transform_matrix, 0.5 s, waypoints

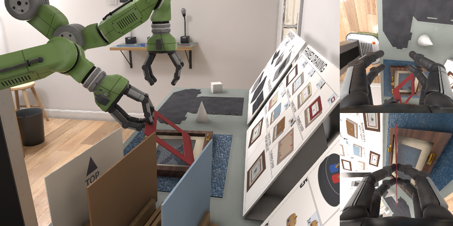R 464 -1 106, 72 20 -67, -64 -19 -75, 0, tips 19 -4 145, 18 6 145, -18 5 146, -18 -5 145. L 429 262 147, 0 0 -100, 100 8 0, 54, tips 18 35 146, 18 -35 147, -18 -35 146, -18 35 146. Base. Camera 725 -710 383, -26 91 -33, 96 26 -4
right matrix: 0.279 -0.637 0.718 0.464 -0.960 -0.195 0.200 -0.001 0.012 -0.746 -0.666 0.106; gripper: 0.000; thumb: 0.019 -0.004 0.145; index: 0.018 0.006 0.145; middle: -0.018 0.005 0.146; ring: -0.018 -0.005 0.145
left matrix: -0.083 0.997 0.004 0.429 0.997 0.083 -0.001 0.262 -0.001 0.004 -1.000 0.147; gripper: 0.054; thumb: 0.018 0.035 0.146; index: 0.018 -0.035 0.147; middle: -0.018 -0.035 0.146; ring: -0.018 0.035 0.146
base: 0.000 0.000 0.000

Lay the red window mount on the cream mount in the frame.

right matrix: 0.091 -0.692 0.716 0.487 -0.996 -0.074 0.056 0.023 0.015 -0.718 -0.696 0.108; thumb: 0.019 -0.006 0.145; index: 0.018 0.008 0.146; middle: -0.018 0.006 0.146; ring: -0.018 -0.007 0.146
left matrix: -0.083 0.997 0.005 0.429 0.997 0.083 -0.001 0.262 -0.002 0.005 -1.000 0.147; thumb: 0.019 0.036 0.147; index: 0.018 -0.035 0.146
